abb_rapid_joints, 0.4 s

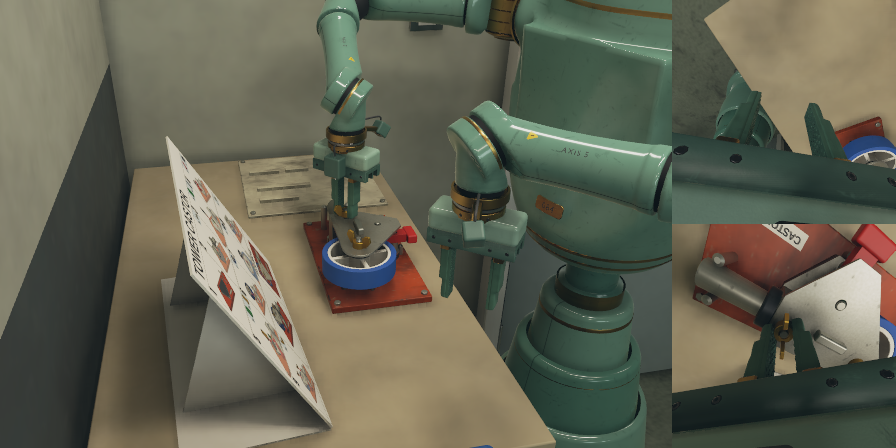R joints 100 47 -116 112 -119 80 -163, 419 -220 92, 0 0 -100, -44 90 0, 19. L joints 86 38 -88 105 117 -108 -45, 449 156 145, -1 0 -100, 54 -84 0, 49. Torso joints 389. Base. Camera 938 689 625, -42 -77 -47, -88 48 0
T_ROB_R: MoveAbsJ [100.0,46.7,-116.3,112.4,-118.6,80.2,-162.8], vmax, fine, tool0;
T_ROB_R: g_MoveTo 19.1;
T_ROB_L: MoveAbsJ [85.8,37.8,-87.7,105.1,117.1,-107.9,-45.5], vmax, fine, tool0;
T_ROB_L: g_MoveTo 49.2;
Set_torso [389.0];
Set_base [0.0,0.0,0.0];

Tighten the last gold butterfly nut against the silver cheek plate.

T_ROB_R: MoveAbsJ [99.3,46.8,-115.4,112.2,-119.0,81.0,-156.6], vmax, fine, tool0;
T_ROB_R: g_MoveTo 0.0;
